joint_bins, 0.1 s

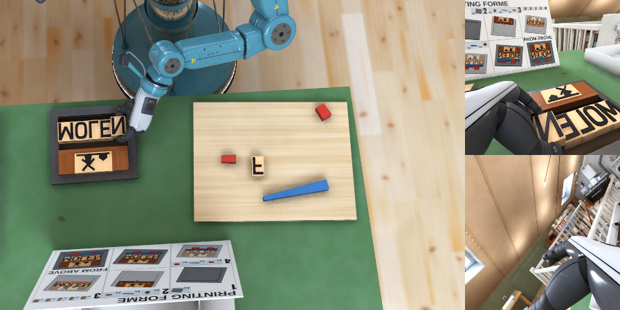R joints 68 3 -33 118 -1 -86 121, 550 -9 529, 64 77 1, 77 -64 1, 96, tips 15 -12 123, 21 106 124, 4 106 125. L joints 24 29 -39 110 4 -63 92, 526 132 36, 31 -52 -79, -86 -52 0, 30, tips 14 -15 124, 14 -75 125, 7 -45 63. Torso joints 351. Base. Camera 906 518 1492, -29 -7 -96, -42 91 6

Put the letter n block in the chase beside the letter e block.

128 128 128 128 128 128 128 255 128 128 128 128 128 128 128 128 128 128 127 128 126 127 130 128 39 128 128 128 128 128 128 128 128 128 128 128 128 128
